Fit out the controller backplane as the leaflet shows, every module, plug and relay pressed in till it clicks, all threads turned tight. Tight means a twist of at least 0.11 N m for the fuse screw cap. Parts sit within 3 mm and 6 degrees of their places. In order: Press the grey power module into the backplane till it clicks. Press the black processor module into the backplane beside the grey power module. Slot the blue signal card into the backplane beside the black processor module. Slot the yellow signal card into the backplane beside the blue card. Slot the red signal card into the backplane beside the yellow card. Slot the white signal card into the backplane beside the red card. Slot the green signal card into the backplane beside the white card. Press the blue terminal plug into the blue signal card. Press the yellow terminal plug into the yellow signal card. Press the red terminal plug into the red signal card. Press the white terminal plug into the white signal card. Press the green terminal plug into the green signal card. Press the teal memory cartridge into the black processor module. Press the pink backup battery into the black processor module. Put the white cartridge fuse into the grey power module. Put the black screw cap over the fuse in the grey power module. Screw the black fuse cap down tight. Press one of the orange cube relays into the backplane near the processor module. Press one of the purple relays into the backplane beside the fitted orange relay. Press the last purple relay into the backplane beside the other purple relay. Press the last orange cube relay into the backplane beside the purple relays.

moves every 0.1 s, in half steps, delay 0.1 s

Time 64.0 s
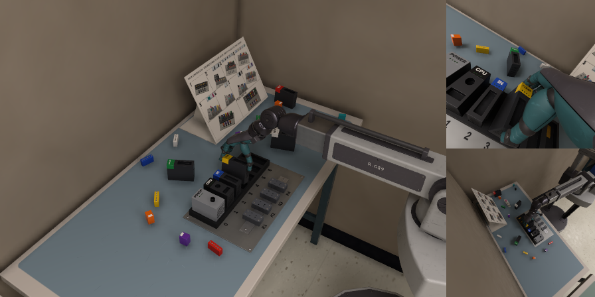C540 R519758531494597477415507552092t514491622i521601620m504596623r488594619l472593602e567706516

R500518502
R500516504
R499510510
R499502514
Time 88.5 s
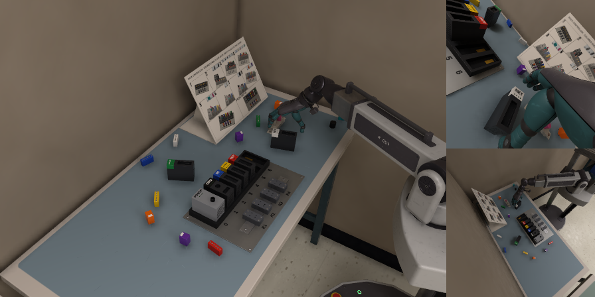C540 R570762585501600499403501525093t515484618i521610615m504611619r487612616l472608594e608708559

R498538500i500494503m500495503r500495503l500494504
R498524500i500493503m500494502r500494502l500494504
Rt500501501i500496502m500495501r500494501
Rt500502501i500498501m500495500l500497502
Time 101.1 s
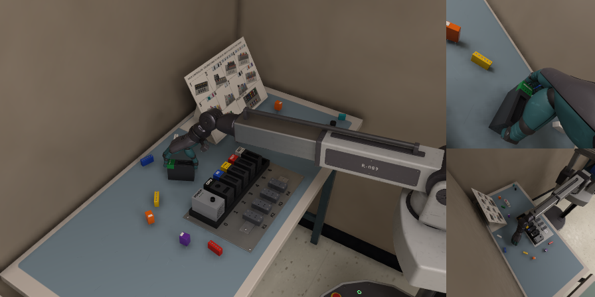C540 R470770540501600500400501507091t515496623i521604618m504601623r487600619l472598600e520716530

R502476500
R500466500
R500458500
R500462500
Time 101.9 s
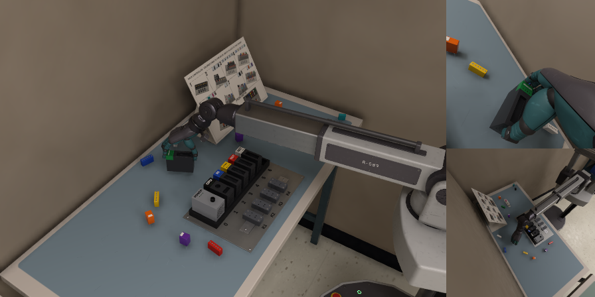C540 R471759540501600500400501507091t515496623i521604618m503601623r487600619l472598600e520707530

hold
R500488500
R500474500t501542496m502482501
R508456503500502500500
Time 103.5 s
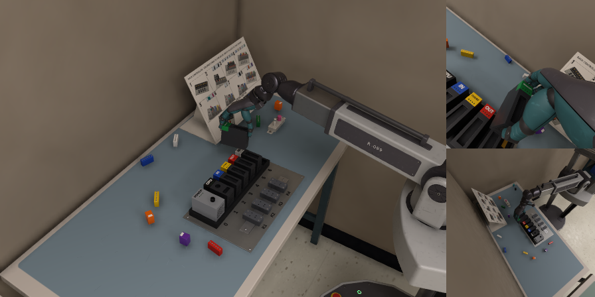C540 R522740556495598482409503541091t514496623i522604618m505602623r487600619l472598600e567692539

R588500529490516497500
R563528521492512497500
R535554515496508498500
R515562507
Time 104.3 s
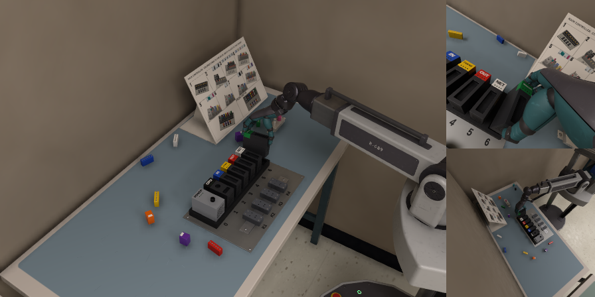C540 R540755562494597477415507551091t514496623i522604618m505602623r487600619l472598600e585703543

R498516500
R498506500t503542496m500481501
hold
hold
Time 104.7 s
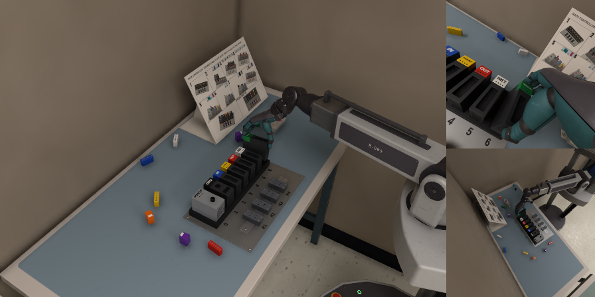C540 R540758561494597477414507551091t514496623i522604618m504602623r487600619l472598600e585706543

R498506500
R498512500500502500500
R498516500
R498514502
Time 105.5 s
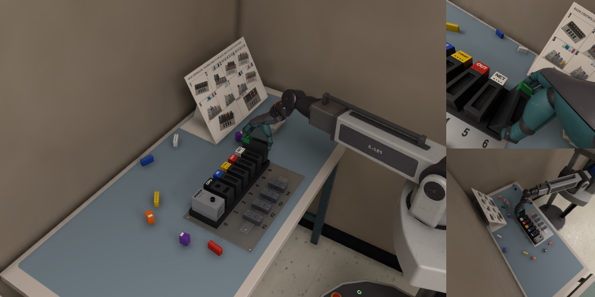C540 R540762563493597478415506552091t516496623i521604618m504601623r487600619l472598600e585710544

R499506490514502499500
R491506483521502490500
R488508479523502488500
R489506481519502489500
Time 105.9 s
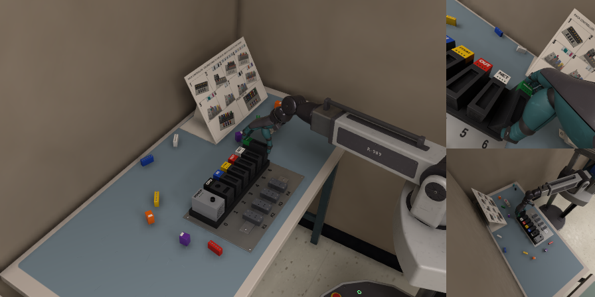C540 R540763561496599489416502554091t515496623i521604618m504601623r487600619l472598600e585711537

R493506489511502493500
hold
hold
hold
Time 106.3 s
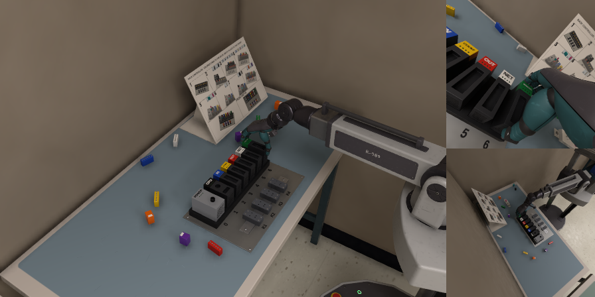C540 R539764559499600496416501555091t515496623i521604618m504601623r487600619l472598600e582710531

R498506500500498500500
R498510500
R498516502
R498518502
R498518500
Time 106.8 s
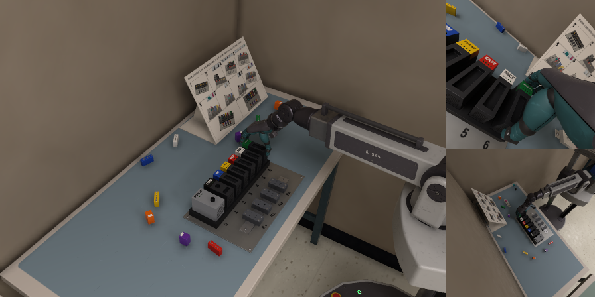C540 R539765559499600497416501554092t515496623i521604618m504601623r487600619l472598600e582712532

R498518500
R498516500
hold
R498508500
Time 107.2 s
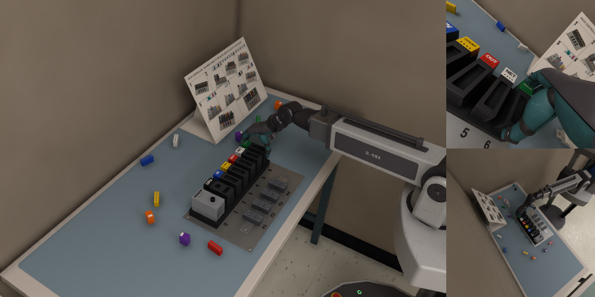C540 R539766559500600497416501554092t515496623i521604618m504601623r487600619l472598600e582713532

R498504500t501532499i499487503m501486501
R500500500t500511501i500496501m500495500
R500496500t500499500i500501500m500501500
Rr500501500l500501500
Rt500499500i500500499m500501500r500502500
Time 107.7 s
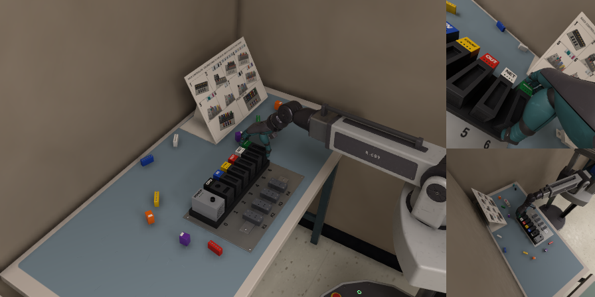C540 R539766559500600497416502554093t515494623i521606617m504602623r487600619l472598600e582712532

Ri500500499r500502500l500502499
Rt500498499i500503498m500503500r500504500l500503499
Rt500493497i500507496m500508497r500507498l500504498
Rt500492497m500509496r500510496l500508494
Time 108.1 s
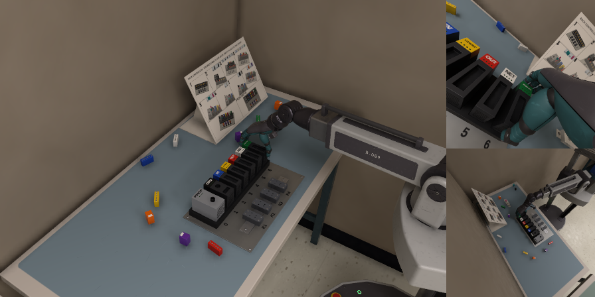C540 R539766559499600497416501554093t515492622i521608616m504605623r487604619l472600599e582712532

Rt500493497i500504498
R498496502t500496498i500501500m500502498l500504497
R498484502t500497499l500502499
R498466500i500499501
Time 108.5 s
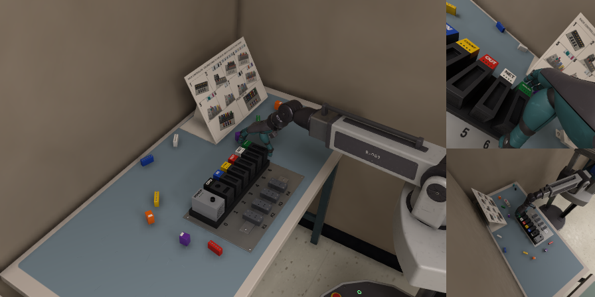C540 R539765559499600496416501554093t515485619i521613613m504612619r487613616l472607594e582712532

R498442500i500498501
R500430500i500498501
R500440500
R498460500i500499501
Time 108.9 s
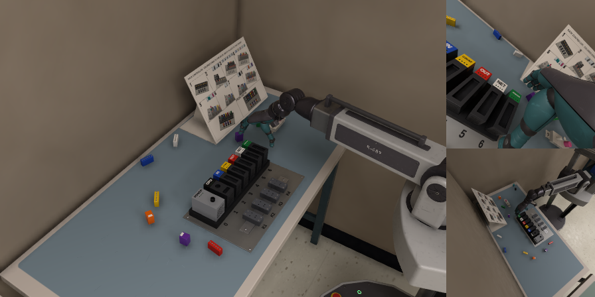C540 R539752559499600497416501554093t515483619i521611614m504612619r487613615l472608594e582702531

R498482500
hold
R498500502
hold
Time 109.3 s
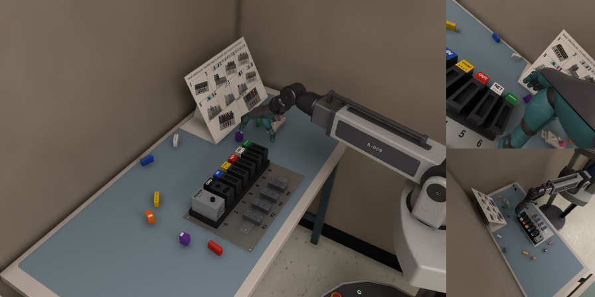C540 R539748559499600497416501554093t515483619i521610615m504612619r487613615l472608594e582698531

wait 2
Rt500501500i499500500m500497501r500499500
Rt500502501i497498502m500478503r500488504l499498502
Rt500505503i496495503m501450494r500460502l500478509
Rt500506503i495494503m502435475r502434484l505444503
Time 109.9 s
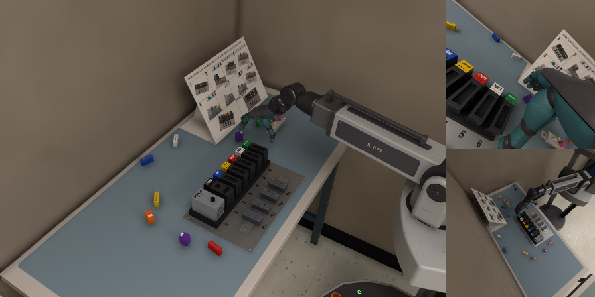C540 R539748559499600497416501554093t515484619i520610615m504606620r487610616l472608594e582698531

Ri497495502m502448467r504435463l509434484
Rm502475478r502459465l509449472
Rr502483475l506476473
Rm500497494
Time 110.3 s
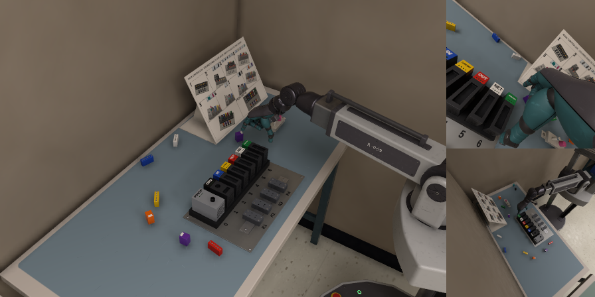C540 R539748559499600497416501554067t515490622i516604618m506540593r490536589l479540587e582698531

Rm500497495r500499495
Rr500499498l501499497 B507500500
Rr500500498 B520500500
Rl501500498 B534500500
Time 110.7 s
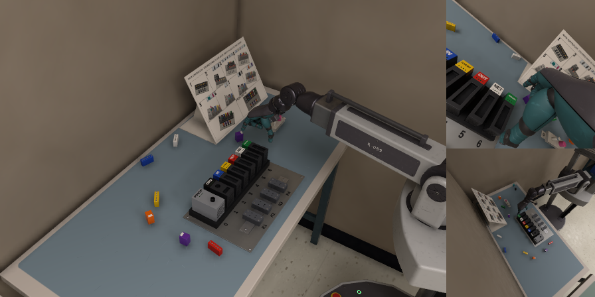C540 R538748559499600497416501554065t515490622i516604618m506537587r491532579l481533573e581698532

Rr500500499 B543500499
B546500499
B541500500
B531500500
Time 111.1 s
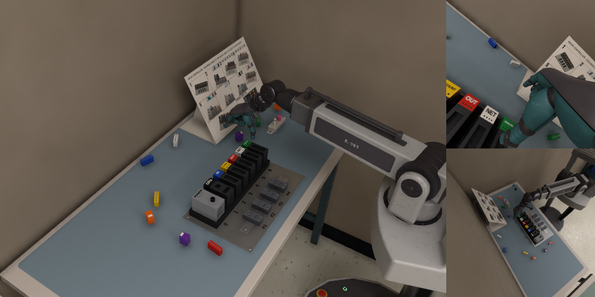C540 R520749564500600496416502554065t515490622i516604618m506536587r491532578l481532571e564698536

B516500500
hold
hold
hold
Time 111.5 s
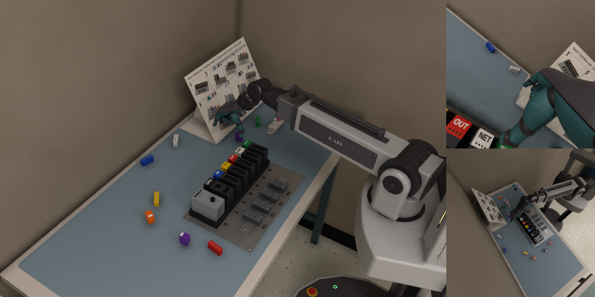C540 R513748566500600496416502554065t515490622i516604618m506536587r491532578l481532571e557698538

hold
hold
hold
hold
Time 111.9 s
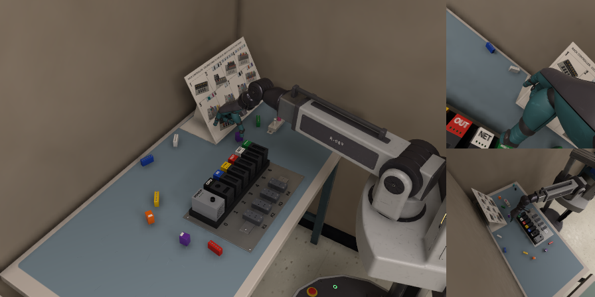C540 R513748566499600497416501554065t515490622i516604618m506536587r491532578l481532571e556698538

R484504499502494500500t500504500i500497501
R466508497504486502500t500507500i499494502
R442514495508474505500t500510500i499492502
R420518494509464507500t500511500i500490502
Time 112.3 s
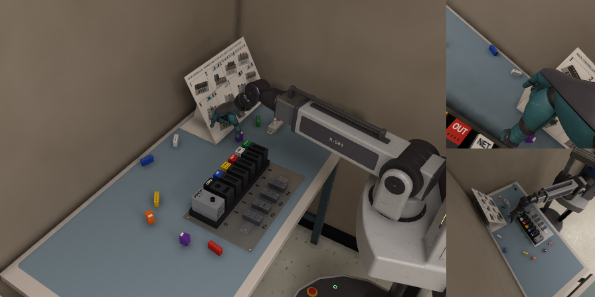C540 R508749566498600499412499548058t515495622i515600620m506536587r491531578l481532571e554699539

R398524490513454507500t500511500i500490502
R383528489518446505500t500505500i500494501
R377530488520444506500t500503500i500496501
R375530488520444506500t500502500
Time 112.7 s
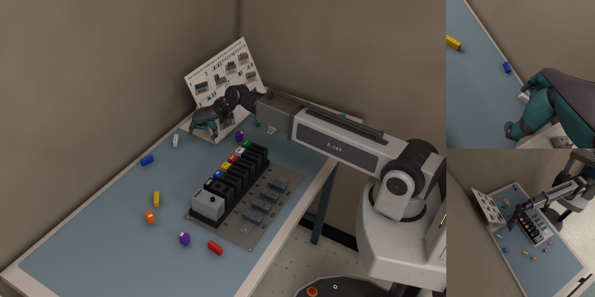C540 R485755564494599508401492512043t515505622i515589622m506536587r491531578l481532570e538704543

R377530488520444504500
R377530488520446502500
R381528488520448500500
R389526489520450500500
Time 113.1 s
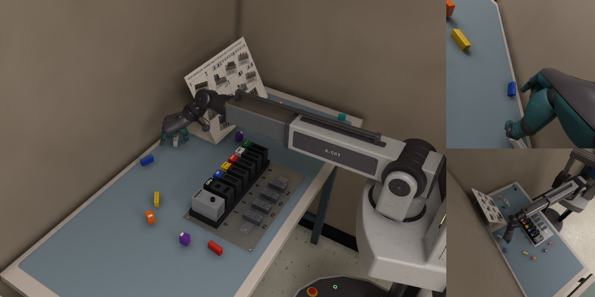C540 R458762561487597519405493470040t515507622i515588622m506536587r491531578l481532570e514711548

R404522490518458499500
R424518494516468499500
R448512496510478499500
R468506497506486500500
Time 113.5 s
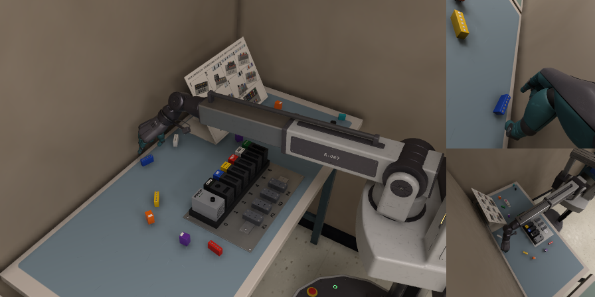C540 R439766559482595527417500444040t515507622i515588622m506536587r491531578l481532570e492714551

R484502497
R496500498500498500500
R500500500
hold
R500502502
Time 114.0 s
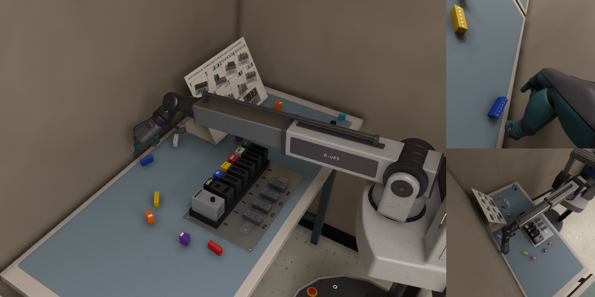C540 R436767559480594528420501440040t515507622i515588622m506536587r491531578l481532570e487715551

R500516502500498500500
R500534504t500499500i500492501
R500546504t500503500i500489501
R500552502t500506500
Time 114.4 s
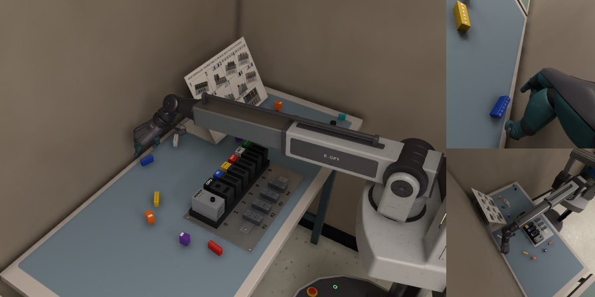C540 R436770559480594527421501439039t515507622i515587623m506536587r491531578l481532570e487718552

R500540502500500502500t500509500i500497500
R500526500t500509500i500501500
R500512500t500507500i500501500
Rt500501500i500499500
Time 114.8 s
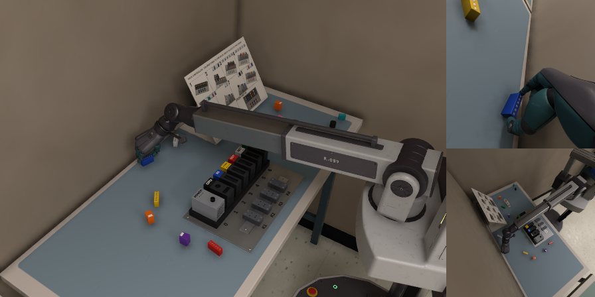C540 R436779560479594527421500439028t515515622i515579623m506536587r491531578l481532570e487726552

Rt501497500i500501500
Rt501501499i500496500m500499498r500499498l501500499
Rt501508499i501492500m500498496r500499496l502499496
Rt501511498i501489499m500498496r500499496
Rm500498496r500499496l502499496
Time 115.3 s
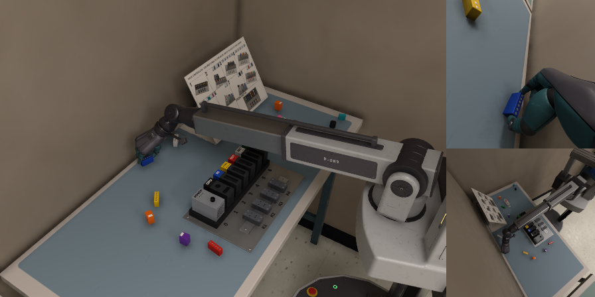C540 R436780560479594527421500439025t515516622i516578623m506535585r491531576l482532568e487726552

Rt500511498i500490499m500498496r500499496l502500496
R500496500t500513498i500488499m500498496r500499496l501500496
R500490500m500499496r500499496l501499496
R500482500t501512498i501487499m501499496r500499496l501499496
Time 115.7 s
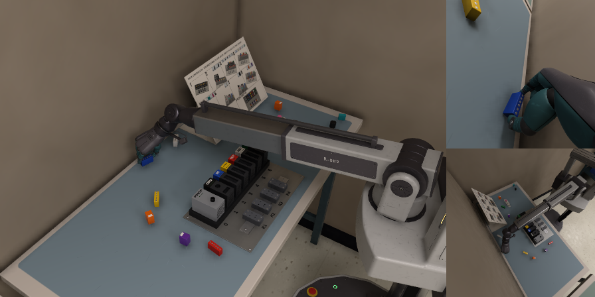C540 R436779559479594527421500439023t515517622i515577623m506533580r492530572l483531563e487726552

R500476500m501499496r500499496l501500496
R500466500m500499496r500499496
R500462500m500499496r500499496l500500498
R500466500
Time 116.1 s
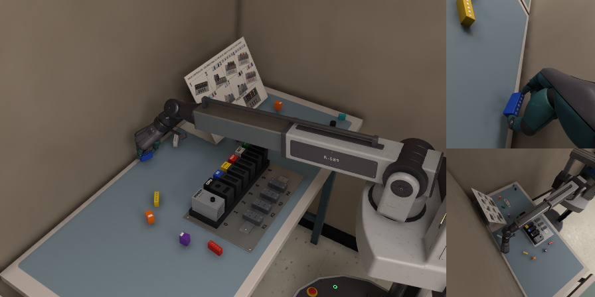C540 R436773559479594527421500439022t515517622i515577623m507532575r492528568l484531558e487721552

R500472502m500500497r500500497l500500499
R500486502
hold
Rm500501498r500501498
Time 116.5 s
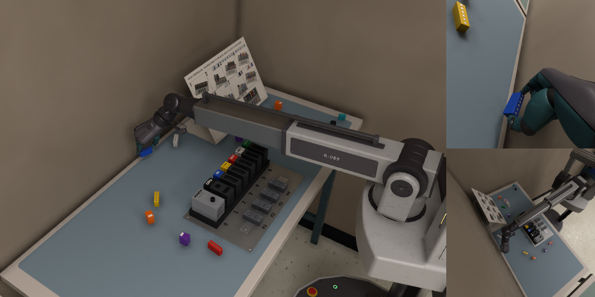C540 R436768560479594527421500439022t515517622i515577623m507532572r492528565l483531557e487716552

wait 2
R508500497498506498500
R523498492496512498500
R541498483496522498500
R560500477494534496500
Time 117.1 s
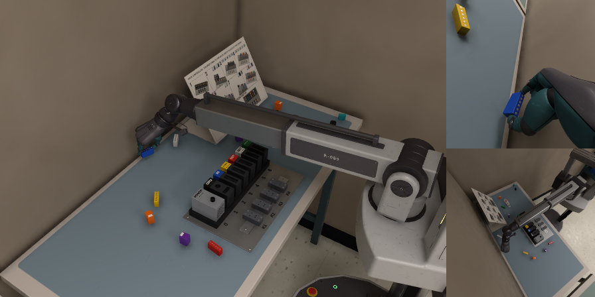C540 R438768559482595527418500443023t515517622i515577623m507532570r492529565l483531557e490716551

R579500470494546494500
R589500467494552494500
R583500470496548494500
R568500475498540494500
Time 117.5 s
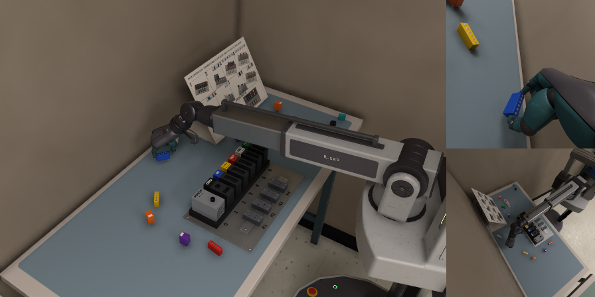C540 R455768553494596527404502472023t515517622i515577623m507532570r492529565l483531557e505715538

R548500482500528496500
R529500488500518498500
R512500497
R502500500500502498500
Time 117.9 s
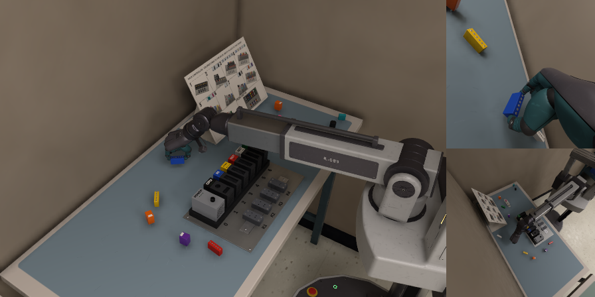C540 R467768548502596527400504495023t515517622i515577623m507532570r492529565l483531557e515714528

hold
hold
hold
B494505500
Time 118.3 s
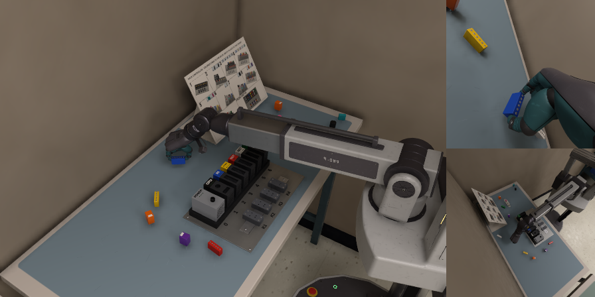C540 R467768548503596527400505496023t515517622i515577623m507532570r492529565l483531557e515714528

R500500502 B483514500
B473521500
B467526500
B466527500
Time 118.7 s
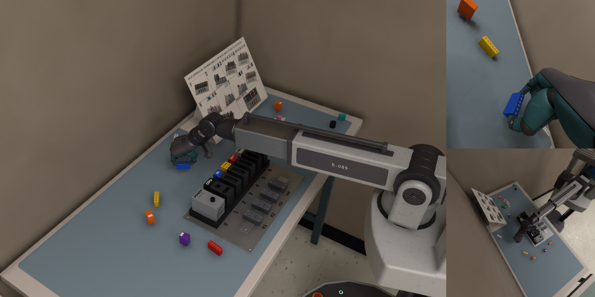C540 R474768540503596527400505495023t515517622i515577623m507532570r492529565l483531557e520714521

B469524500
Rt500513498r500500498 B476519500
B488510500
hold
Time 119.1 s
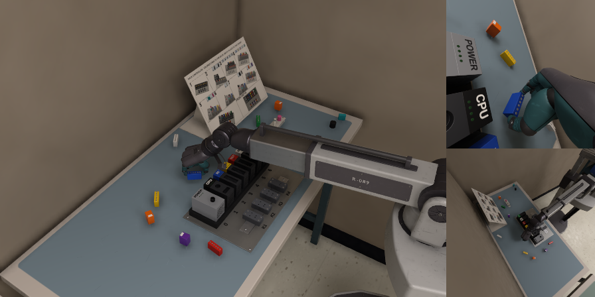C540 R484768527503596527400504495023t515517622i515577623m507532570r492529564l483531556e530714508

hold
hold
hold
hold
